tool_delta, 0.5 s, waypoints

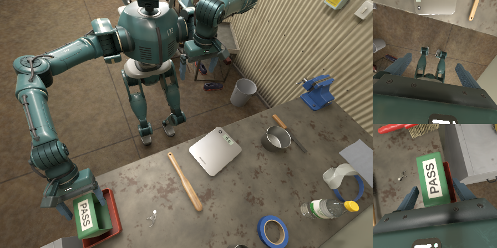R -244 618 42, 25 82 -52, -90 1 -43, 85. L 89 438 481, 0 100 0, -90 0 -43, 110. Camera 765, 10 86 50, 99 -11 0

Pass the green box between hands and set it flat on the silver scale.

R500500510500501500500 L500500500
